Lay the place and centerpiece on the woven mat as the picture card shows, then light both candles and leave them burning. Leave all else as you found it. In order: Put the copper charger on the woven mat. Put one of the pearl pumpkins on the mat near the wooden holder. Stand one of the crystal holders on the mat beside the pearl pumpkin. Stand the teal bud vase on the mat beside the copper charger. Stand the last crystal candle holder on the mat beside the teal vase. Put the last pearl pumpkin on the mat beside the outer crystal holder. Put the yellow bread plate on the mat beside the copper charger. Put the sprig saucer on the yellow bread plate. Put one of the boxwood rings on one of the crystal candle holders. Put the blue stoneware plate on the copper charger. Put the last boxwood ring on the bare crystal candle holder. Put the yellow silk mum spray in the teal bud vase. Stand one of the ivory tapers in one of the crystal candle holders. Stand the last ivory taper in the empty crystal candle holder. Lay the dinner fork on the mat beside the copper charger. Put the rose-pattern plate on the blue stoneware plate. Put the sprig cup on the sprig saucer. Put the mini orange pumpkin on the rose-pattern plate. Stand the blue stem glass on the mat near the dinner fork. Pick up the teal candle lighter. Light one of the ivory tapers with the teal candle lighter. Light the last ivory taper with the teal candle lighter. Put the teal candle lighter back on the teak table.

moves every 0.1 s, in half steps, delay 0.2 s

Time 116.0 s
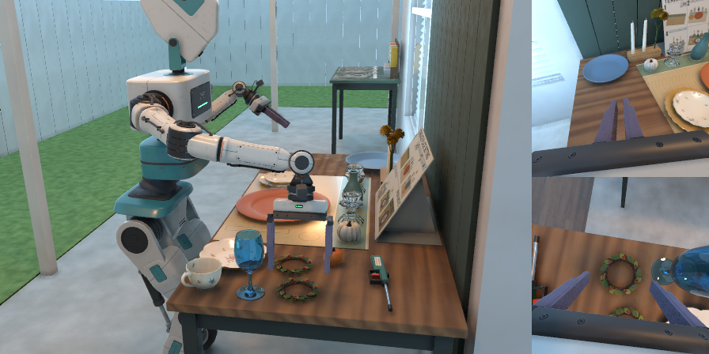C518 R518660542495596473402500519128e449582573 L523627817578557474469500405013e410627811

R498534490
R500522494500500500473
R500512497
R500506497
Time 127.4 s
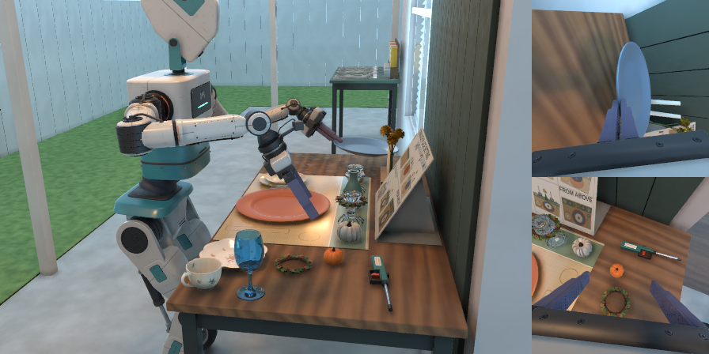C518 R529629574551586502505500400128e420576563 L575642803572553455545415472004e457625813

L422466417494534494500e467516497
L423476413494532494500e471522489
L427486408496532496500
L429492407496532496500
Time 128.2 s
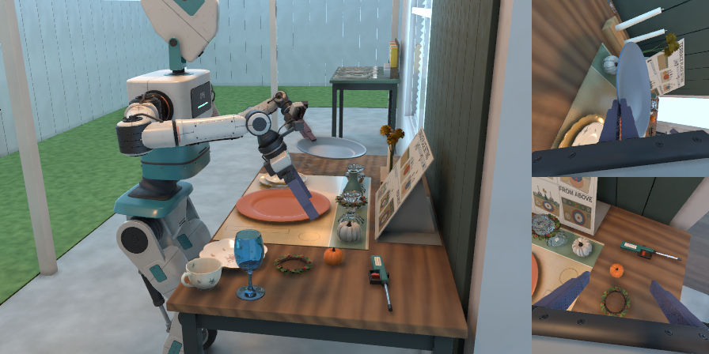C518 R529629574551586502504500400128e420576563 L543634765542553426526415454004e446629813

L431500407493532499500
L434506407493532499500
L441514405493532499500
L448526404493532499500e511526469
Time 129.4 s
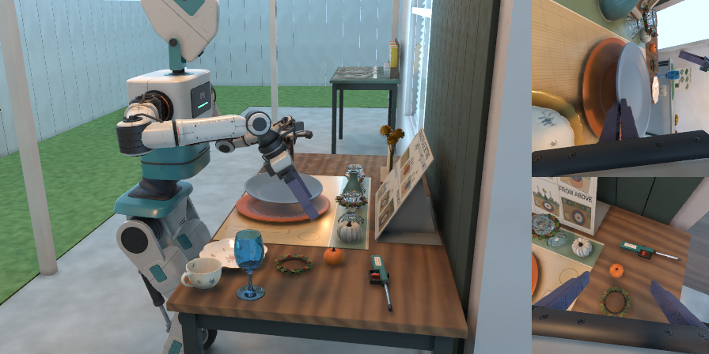C518 R529629574551586502504500400128e420576563 L516654711491553416494415447004e456639798

hold
L500496500493500502500
L500496500492502500500
L500496500492500500500
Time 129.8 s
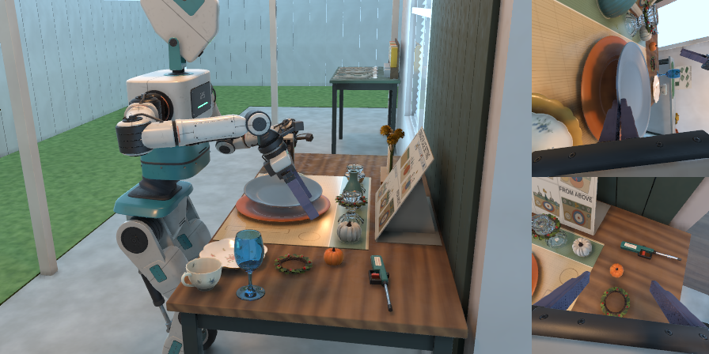C518 R529629574551586502504500400128e420576563 L516654711491553416494415448004e456639797

Le497506492
L499496499493500502500
hold
hold
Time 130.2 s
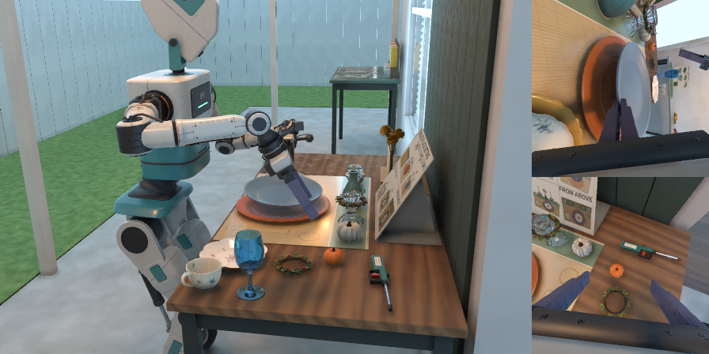C518 R529629574551586502504500400128e420576563 L516655711490551415494414449004e456639797

hold
hold
L500496500
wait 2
L500510497
L500522497
L499528499
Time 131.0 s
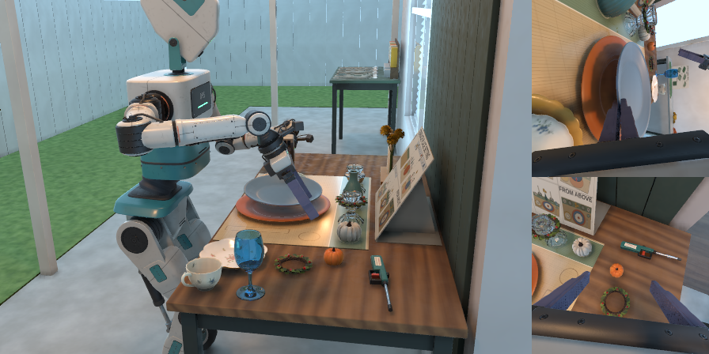C518 R529629574551586502504500400128e420576563 L516655711490551415494414449004e456640797

L500526500
L499522499
L500518497500500500510
L500508497500500500509
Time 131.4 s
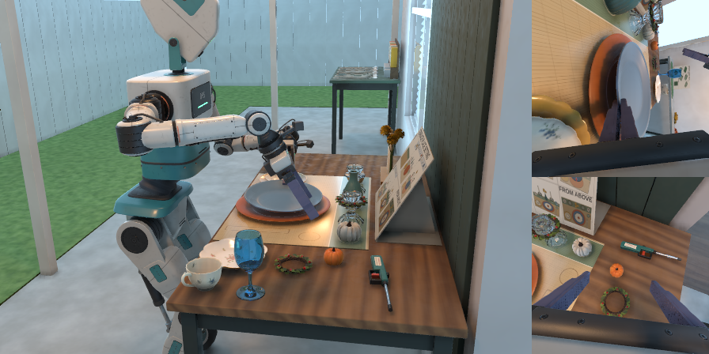C518 R529629574551586502504500400128e420576563 L516661710490551415494414449004e454640796

hold
hold
L499500501
Le497506494
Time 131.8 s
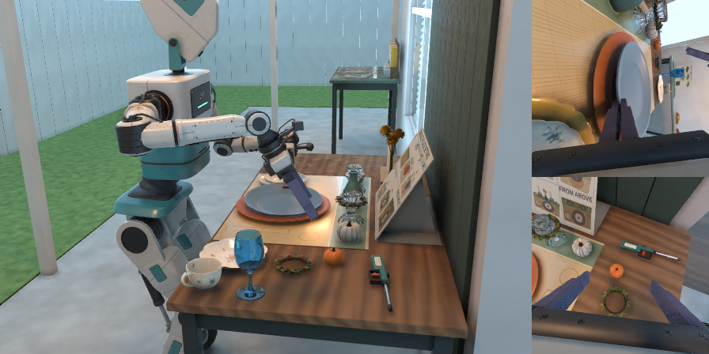C518 R529629574551586502504500400128e420576563 L516663710490551415494414449013e454641795

hold
hold
hold
L502500513
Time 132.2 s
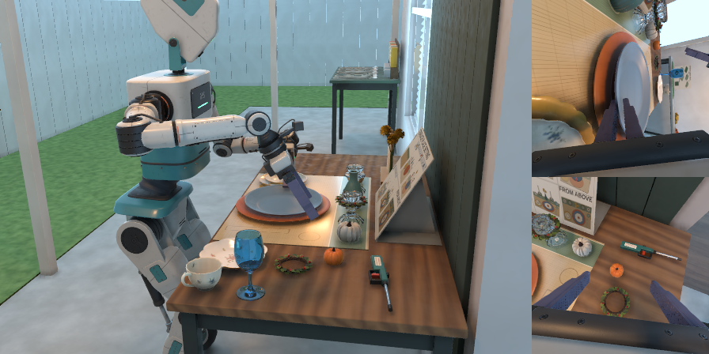C518 R529629574551586502504500400128e420576563 L516663710490551415494414449013e454642795

L503500525
L504500531
L504496531
L504494531
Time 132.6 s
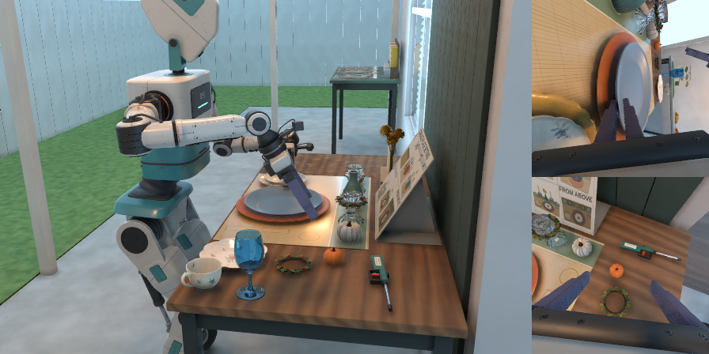C518 R529629574551586502504500400128e420576563 L517664714490551415494414449013e453641797

L504492531
L504484531
L504476531503502497500
L503478525507502490500
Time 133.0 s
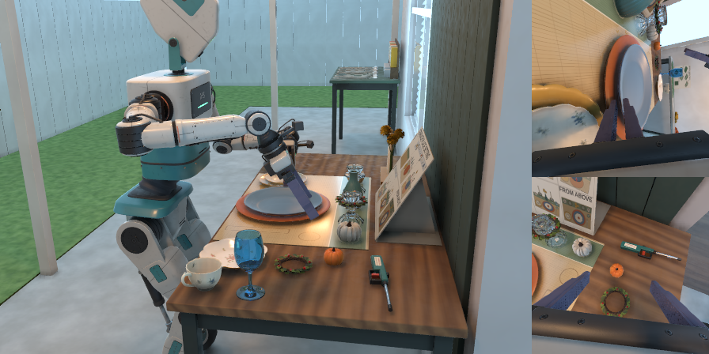C518 R529629574551586502504500400128e420576563 L517662720490551415494414449013e453638800

L505484518514504483500
L506484517521504478500
L509480525523504475500
L515478539523502473500e498478526
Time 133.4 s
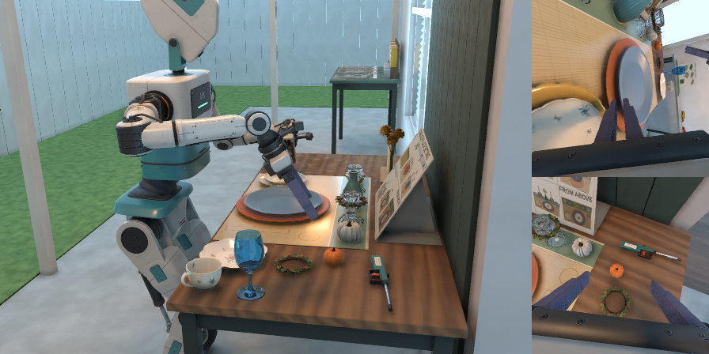C518 R529629574551586502504500400128e420576563 L518657726494558419485419443013e454635805

L522476552522498471500
L524474562522496474500
L527472567522496474500
L530472573522494471500
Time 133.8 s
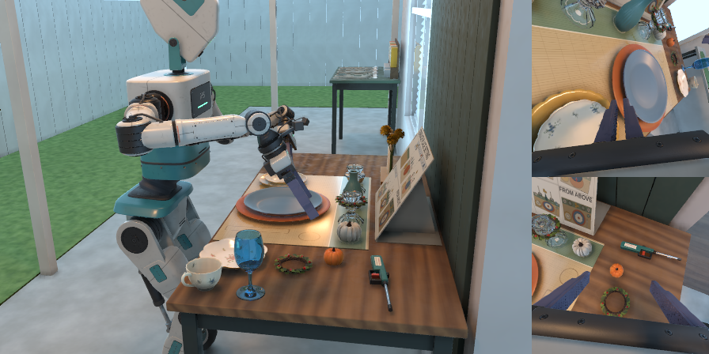C518 R529629574551586502504500400128e420576563 L522652735507572431470435430013e452629812

L532470577522494471500e477476527
L532468580521494473500e476482522
L533468581521492473500
L535468585522490474500
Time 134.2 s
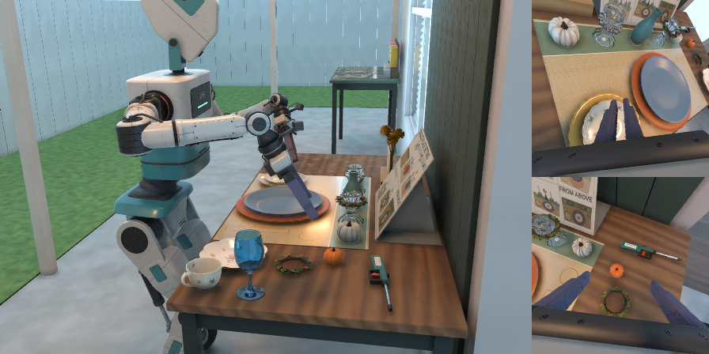C518 R529629574551586502505500400128e420576563 L528646752526579444462456419013e448623818

L536468590522488474500
L536468595522486474500
L536470598522486477500
L536472595522484480500
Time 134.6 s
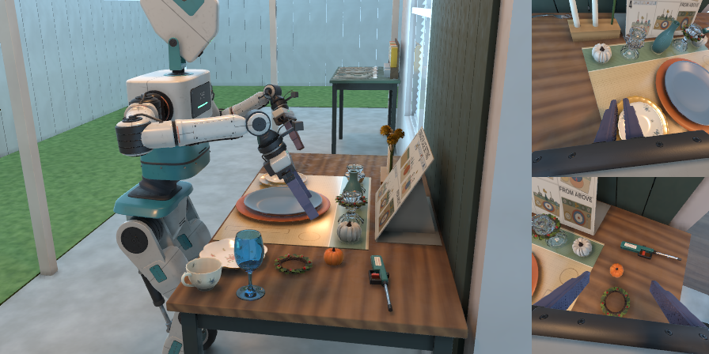C518 R529629574551586502504500400128e420576563 L535639768544580458462475411013e444621820

L536474590519484483500
L527482570514486486500
L517488546508490491500
L508494521506494497500
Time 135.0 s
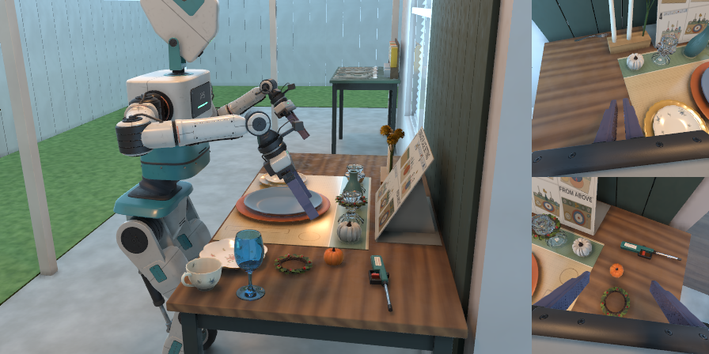C518 R529629574551586502504500400128e420576563 L543632791561576478471496405013e439620821

L503498506
hold
hold
hold
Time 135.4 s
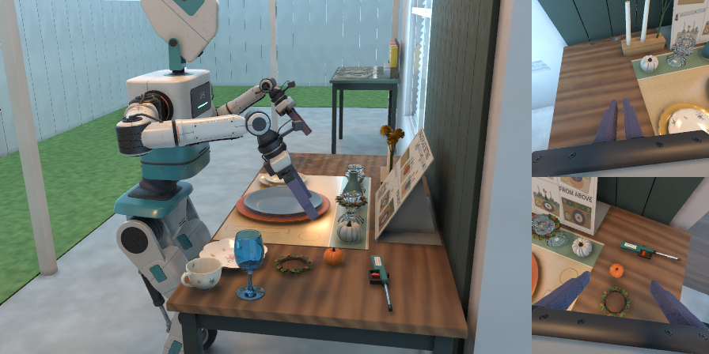C518 R529629574551586502504500400128e420576563 L545631796563575483474500403013e439620822

hold
L500502500
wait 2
L500502500
hold
B500500501
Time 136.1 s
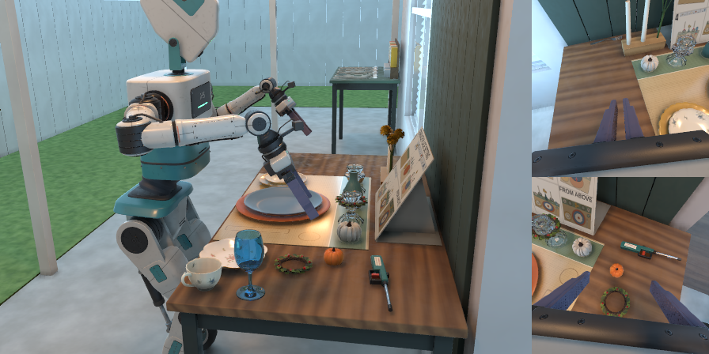C518 R529629574551586502504500400128e420576563 L545632796563575483474500403013e439620822

B500500509
B500500524
R501500501 L499500501 B501500541
R502500504 L499500504 B501500555
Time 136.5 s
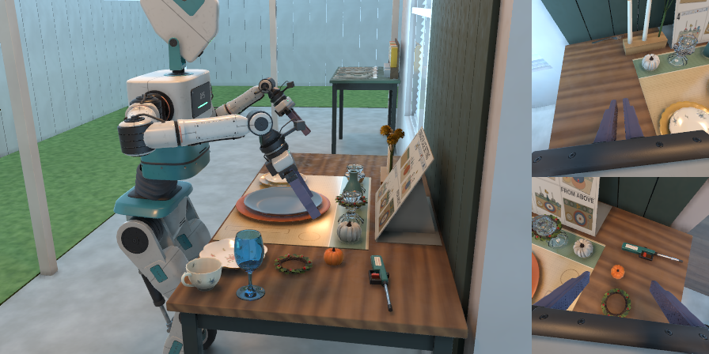C518 R533629577551586504508500400128e425576563 L542632800564575485477500403013e435620823

B501500563
R501500501 L499500501 B500500566
B500500564
B501500557
